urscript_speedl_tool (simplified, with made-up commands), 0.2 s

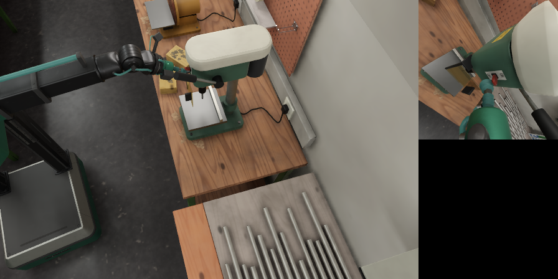R -74 827 673, 80 56 22, 59 -80 -10, 40. Camera 1934, 1 90 44, 100 -1 0

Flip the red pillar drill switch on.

speedl(in_tool([-0.020, 0.002, -0.081, 0.09, -0.02, 0.00]), a=5)
rq_move(0)
